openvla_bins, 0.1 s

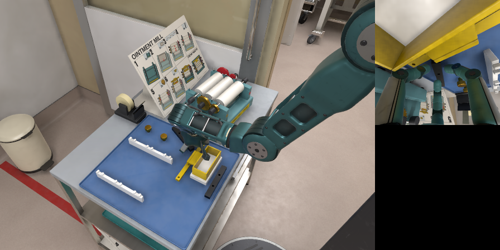R 8 67 1037, -18 34 92, -97 -19 -12, 35, tips 0 -26 153, 22 13 152, -22 13 152. Base. Camera 825, 0 -70 -72

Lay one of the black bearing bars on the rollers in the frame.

128 125 125 128 128 128 60 128 128 128 128 128 128 128 128 128 128 128 128
